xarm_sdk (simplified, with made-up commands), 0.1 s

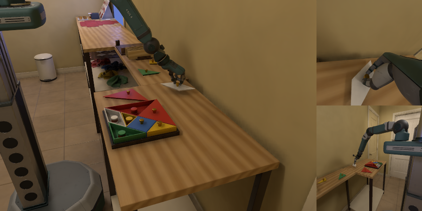R 723 -196 57, 20 27 -94, 72 -70 -5, 5, tips 15 32 124, 16 61 125, 6 44 67. Base. Camera 255 -1203 532, 30 82 -48, 94 -34 -1
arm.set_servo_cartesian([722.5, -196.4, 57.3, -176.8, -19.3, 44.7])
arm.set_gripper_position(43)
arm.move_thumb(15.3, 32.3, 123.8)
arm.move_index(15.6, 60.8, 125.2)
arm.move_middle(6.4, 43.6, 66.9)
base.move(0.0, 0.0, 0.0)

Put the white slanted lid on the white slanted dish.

arm.set_servo_cartesian([715.2, -200.1, 91.7, -176.8, -19.3, 44.5])
arm.set_gripper_position(0)
arm.move_thumb(15.8, 35.6, 122.9)
arm.move_index(15.6, 56.8, 124.3)
arm.move_middle(6.3, 43.7, 66.6)
base.move(0.1, 0.0, 0.0)
